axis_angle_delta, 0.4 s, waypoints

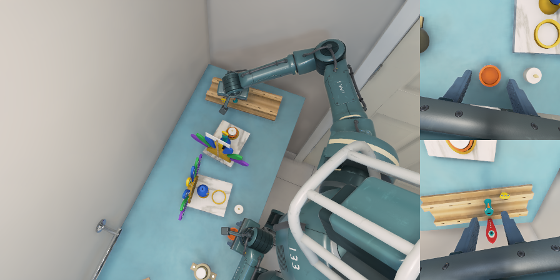R 457 -446 138, 9 -33 -94, 98 22 2, 40. L 246 30 52, 34 -1 -94, -5 -100 -1, 64. Base. Camera 253 124 1163, 19 -32 -93, -91 -42 -4

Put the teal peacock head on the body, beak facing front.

right position: 0.4 -3.7 -3.8; rotation: -0.03 0.05 -1.00 8.9
left position: 0.0 0.0 0.0
